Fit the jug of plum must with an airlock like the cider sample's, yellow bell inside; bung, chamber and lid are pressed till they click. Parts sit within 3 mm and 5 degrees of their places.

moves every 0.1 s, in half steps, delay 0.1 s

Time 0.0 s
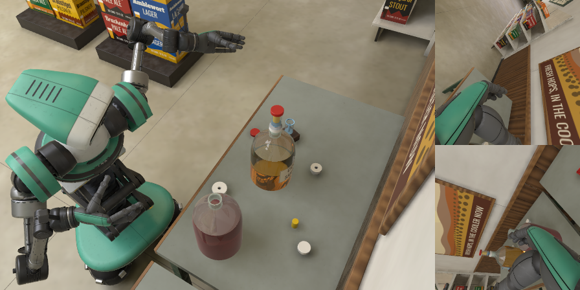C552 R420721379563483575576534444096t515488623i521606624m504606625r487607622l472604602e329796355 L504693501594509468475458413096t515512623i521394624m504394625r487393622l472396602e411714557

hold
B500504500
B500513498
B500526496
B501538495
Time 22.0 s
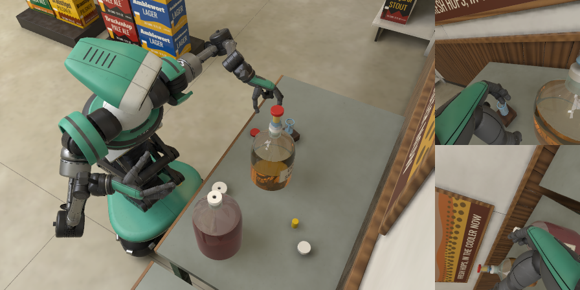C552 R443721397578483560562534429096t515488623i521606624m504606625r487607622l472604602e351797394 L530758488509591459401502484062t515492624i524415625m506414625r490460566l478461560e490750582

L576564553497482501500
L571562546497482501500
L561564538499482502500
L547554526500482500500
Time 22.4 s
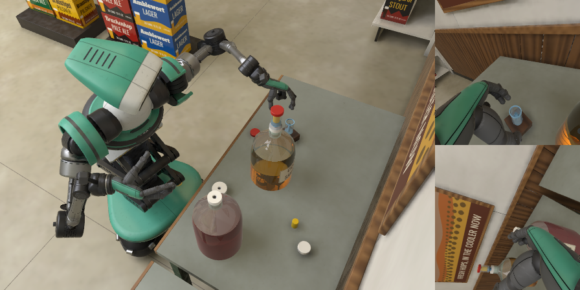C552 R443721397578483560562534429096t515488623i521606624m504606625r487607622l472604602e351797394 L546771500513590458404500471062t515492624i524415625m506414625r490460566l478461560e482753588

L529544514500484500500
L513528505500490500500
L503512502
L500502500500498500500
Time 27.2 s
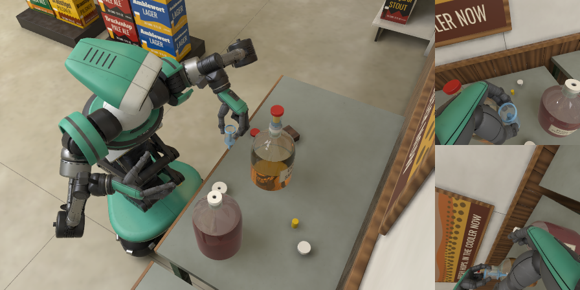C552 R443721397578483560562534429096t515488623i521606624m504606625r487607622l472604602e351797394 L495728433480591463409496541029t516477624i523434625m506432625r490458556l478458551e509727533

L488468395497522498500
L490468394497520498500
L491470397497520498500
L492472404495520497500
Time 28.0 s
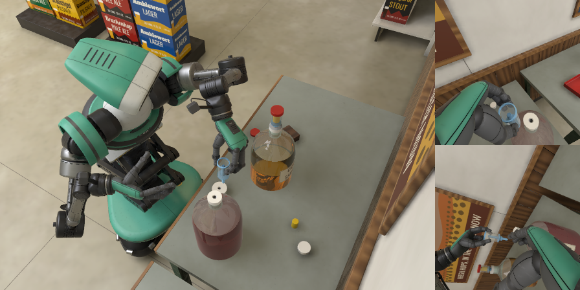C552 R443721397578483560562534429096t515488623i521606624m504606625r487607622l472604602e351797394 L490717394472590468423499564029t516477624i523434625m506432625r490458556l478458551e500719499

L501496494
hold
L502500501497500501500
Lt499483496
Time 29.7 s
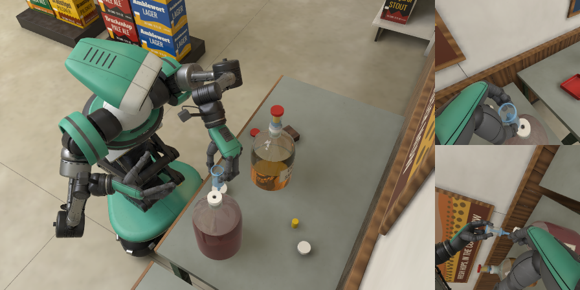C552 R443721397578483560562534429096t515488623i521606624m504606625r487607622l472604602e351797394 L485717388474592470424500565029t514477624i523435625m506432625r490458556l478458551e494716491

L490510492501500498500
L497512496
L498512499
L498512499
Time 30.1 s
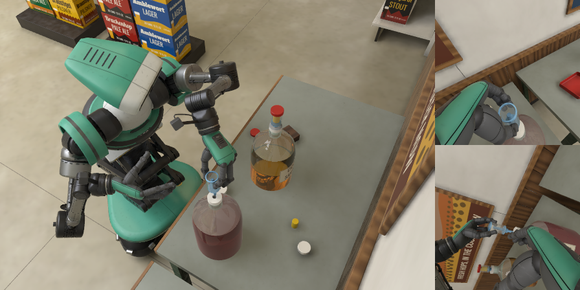C552 R443721397578483560562534429096t515488623i521606624m504606625r487607622l472604602e351797394 L483719385476593471424501565029t515477624i523435625m506432625r490458556l478458551e492716489

L499514502
L501520503
L502524501
L500522500
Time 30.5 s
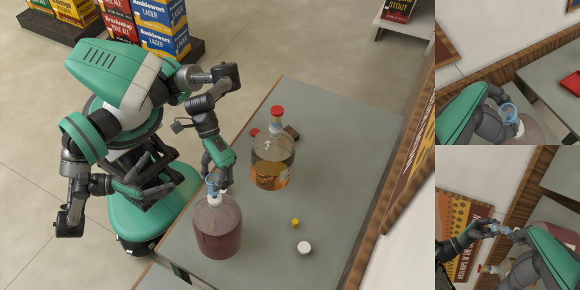C552 R443721397578483560562534429096t515488623i521606624m504606625r487607622l472604602e351797394 L482722385476593471424501565029t515477624i523435625m506432625r490458556l478458551e494718489

L498520499
L500512500
hold
hold
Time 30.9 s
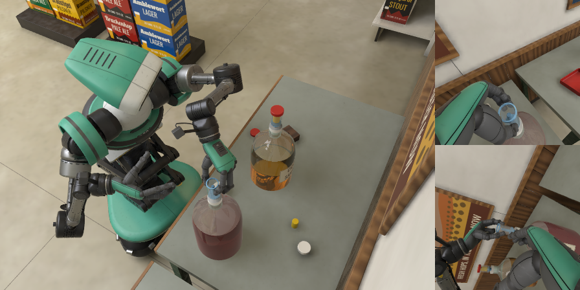C552 R443721397578483560562534429096t515488623i521606624m504606625r487607622l472604602e351797394 L482726385476593471424501565029t515477624i523435625m506432625r490458556l478458551e495720490

hold
L499502502t502470490i498514496m500515495r500500501
L499504502t505454478i497522491m499523489
L500512500t506449473i497525489m499526487
L500522500i497527489m500527487r500499499
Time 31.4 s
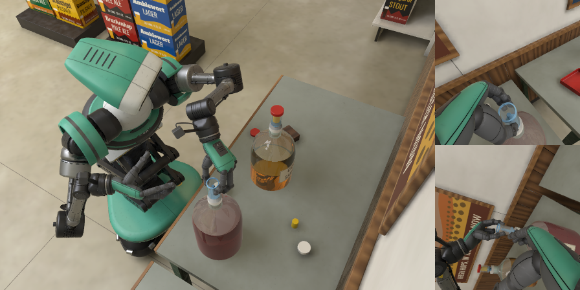C552 R443721397578483560562534429096t515488623i521606624m504606625r487607622l472604602e351797394 L482727385476593471424501565028t515476624i523435625m506432625r490458556l478458551e495720490

L500530500
L499540497
L500544496t505452473i490523490
L503546495
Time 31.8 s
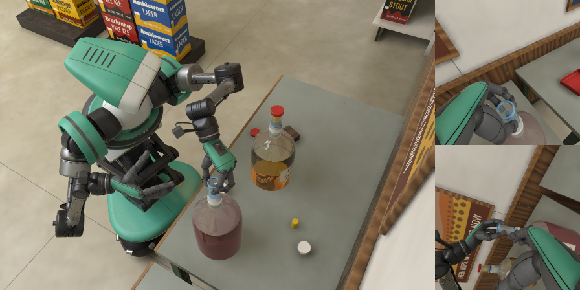C552 R443720398578483560562534429096t515488623i521606624m504606625r487607622l472604602e351797394 L482727386476592469424502565022t517472623i531439624m500432624r490457556l478458551e497721491

hold
Lt505456475i493526489m507527488
L509534496
L509522496
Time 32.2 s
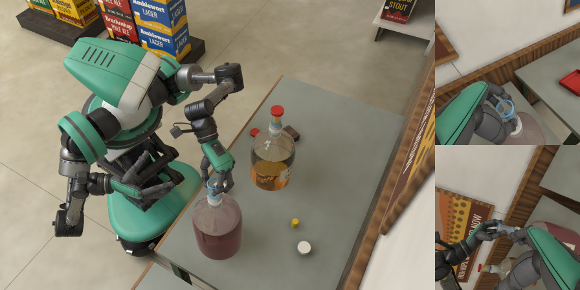C552 R442720397578483560562534429096t515488623i521606624m504606625r487607622l472604602e351797394 L481728385477592468425504566022t517469622i525433626m498431624r490457556l478458551e497722491

L508512498i498531487
L505502496
L502502497
hold
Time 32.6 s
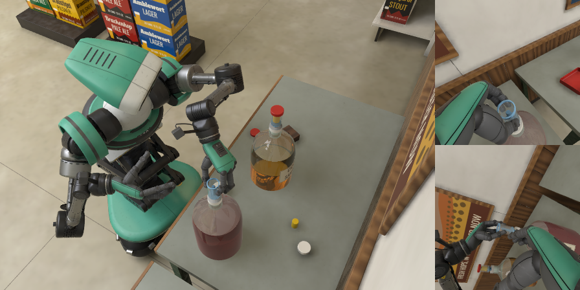C552 R443721397578483560562534429096t515488623i521606624m504606625r487607622l472604602e351797394 L482728385476592470425502566025t521471623i518431626m501432624r490457556l478458551e496721491

L501502498
hold
Lt500456477i503529489m504524490
L501498498t499462482i503525491m504520492r500500499l500500499
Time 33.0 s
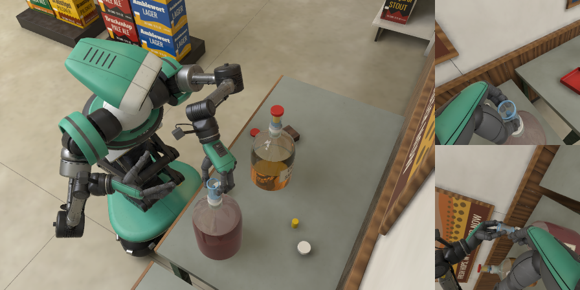C552 R443720397578483560562534429096t515488623i521606624m504606625r487607622l472604602e351797394 L482728385476593471425501566025t521472623i517431626m501433624r490457556l478458551e496721490

L501494498t497469487i502521493m503517494r500499498l500499498
L496488495t494475492i497515495m499514496
L496484495t493483496i498510497m500509498
L497482496t494490498i499507498m500505499
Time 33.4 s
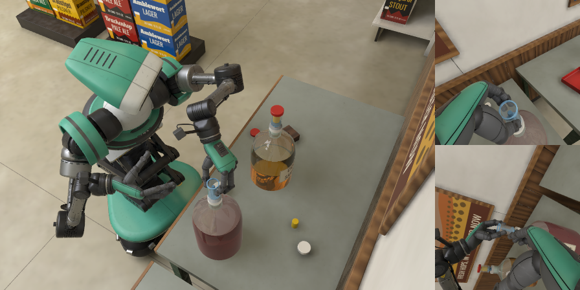C552 R444721397578483560562534429096t515488623i521606624m504606625r487607622l472604602e351797394 L483728386476593472424500565026t523474623i524433626m506433624r490456555l478458550e496720490

L497482498t496491498i499505499m501504499l500500501
Lt500492498i500503499r500500501l501501501
L498490503t501493499i500502500m500504499r500501502l501501502
Lt501494499r500501503l501501502
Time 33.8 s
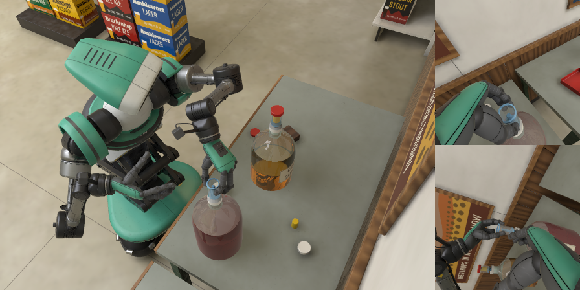C552 R443721397578483560562534429096t515488623i521606624m504606625r487607622l472604602e351797393 L482726384476593471424500565028t517477624i523434626m506432626r490456554l477457550e495720490

Lt500495499m500504498r500501503l501501503
Lt500496499i500502499m500503498l500501501
Lt500499500i500501500m500501500r500500499l500500499
R499500502 L499500502t500501500i500499500m500499500
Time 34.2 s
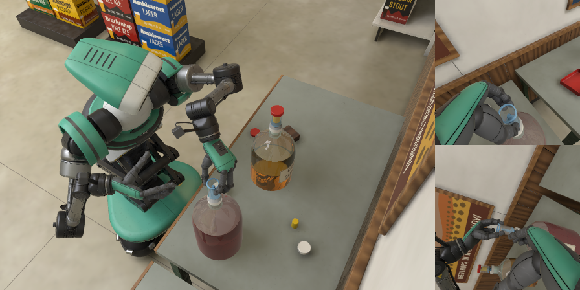C552 R443721397578483560562534429096t515488623i521606624m504606625r487607622l472604602e351797394 L482726385476593471424501565029t518477624i524434626m506432626r490457558l478459552e495720490

Lt500501500i500498500
Lt500502500i500498500m500498500
L499498502t500503500i500497500m500498500
L501494503t500506500i500493500m500494500r500500501l500500501
L507484508t499510500i500488500m500490500r500501502l501502503
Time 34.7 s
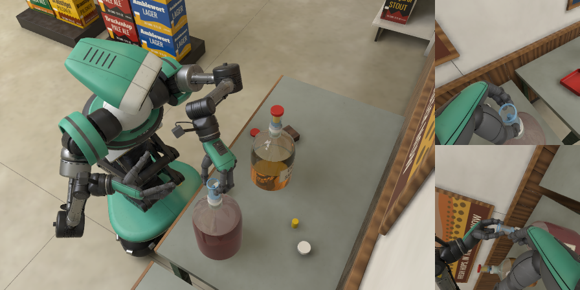C552 R443721397578483560562534429096t515488623i521606624m504606625r487607622l472604602e351797394 L482726385476593471424501565034t518479625i524431626m506429626r490457556l478458551e495720490

L515474518t498514500i500485499m500486499r500502506l501502505
L532466536497498501500t498510500i500488499r500501505l500501503
L550466555r500501503l500500502
L559466567t499501500r500500502l500500502
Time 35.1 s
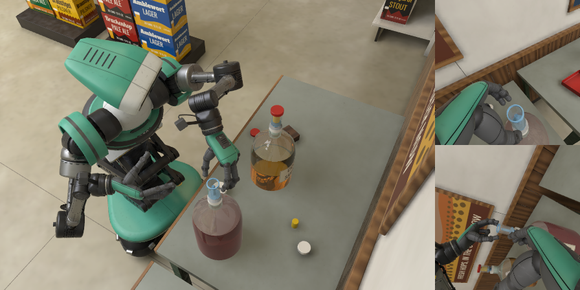C552 R443721397578483560562534429096t515488623i521606624m504606625r487607622l472604602e351797394 L485722387476592471424501565058t516490625i524418626m506418626r490459560l479460555e496718493

L561464568498500503500r500500502
L556468561r500500502
L548474554498500503500r500500502l501500502
L538478542r500500502
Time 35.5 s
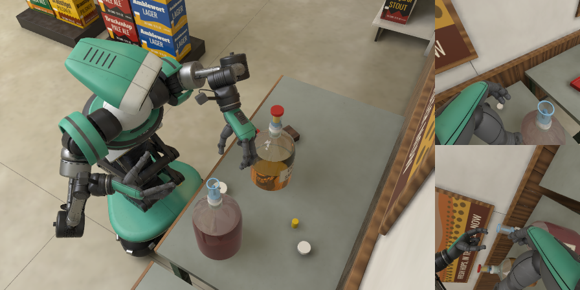C552 R443721397578483560562534429096t515488623i521606624m504606625r487607622l472604602e351797394 L497714401475591468424501564065t515493625i524413625m506414625r490459563l478460557e502719503

L527484529
L515492515502498501500r500501501l500500501
hold
L500500500500500500500
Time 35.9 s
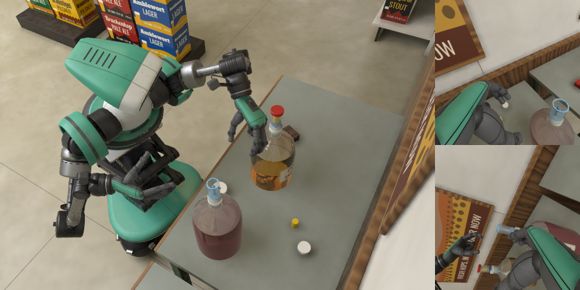C552 R443721397578483560562534429096t515488623i521606624m504606625r487607622l472604602e351797394 L504710409473591468423500564065t515493625i524413625m506414625r490459566l479461559e503719508

hold
R499496502 L499496502
R496484503e472472496 L496482503e495486502
R495464504498500499500e444436498 L493460505498500499500e490470501
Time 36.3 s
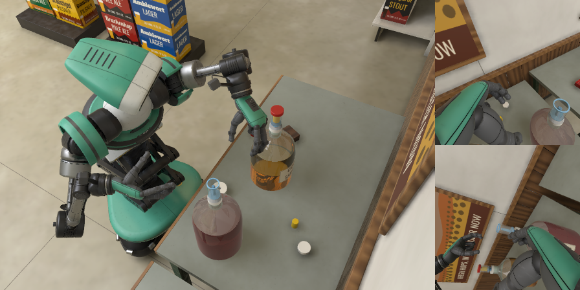C552 R443721397578483560562534429096t515488623i521606624m504606625r487607622l472604602e351797394 L505710409473591468423500564065t515493625i524413625m506414625r490460566l479461559e503719508

R494450506e434412504 L492444507e487456502
R495450504e438412509 L495450504e486454501
R501464498e446420511 L503466499e488458500
R506480494e455436511 L507484492502500501500e491472500
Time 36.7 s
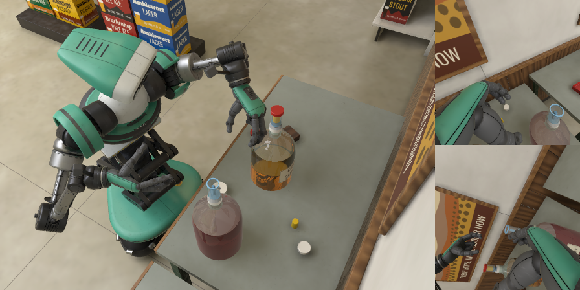C552 R442711398578483560562533429096t515488623i521606624m504606625r487607622l472604602e339780393 L503700410474591467423501564065t515493625i524413625m506414625r490460566l479461559e501711508

R507498492502500501500e467460507 L509500491e497492496
Re482484499
L503504499
L500496500500500500500
